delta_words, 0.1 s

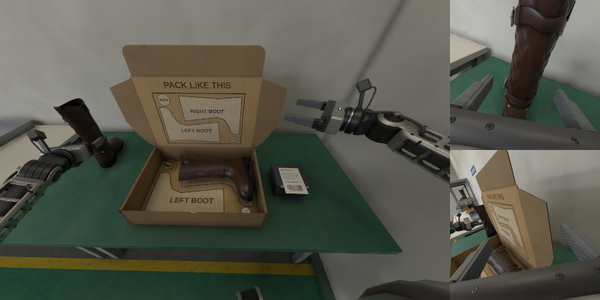R 216 214 425, -82 6 57, 57 0 82, 110. L -540 365 448, -26 26 93, 96 0 26, 97. Base. Head -12 42. Camera 526, 0 67 74, 100 0 0

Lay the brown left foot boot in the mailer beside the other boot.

R down 1 L left 9 down 10 away 34 tipaway 0 B500500500
